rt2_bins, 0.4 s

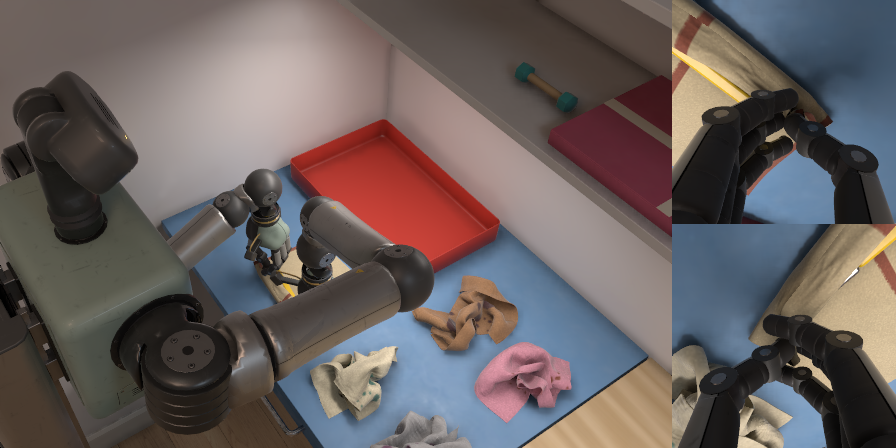R 446 23 46, -1 0 -100, 75 67 0, 0, tips 0 0 142, 23 -6 142, 0 15 149, -23 -6 142. L 456 219 44, 0 0 -100, -49 87 0, 0, tips 0 9 145, 23 1 145, 0 -6 149, -23 2 145. Base. Camera -91 -763 1349, 41 55 -73, 81 -59 1

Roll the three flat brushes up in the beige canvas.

0 137 128 126 128 128 128 254 128 128 128 128 128 128 128 128 128 128 128 128 137 128 128 129 130 128 255 128 128 128 128 128 128 128 128 128 128 128 128 128 128 128
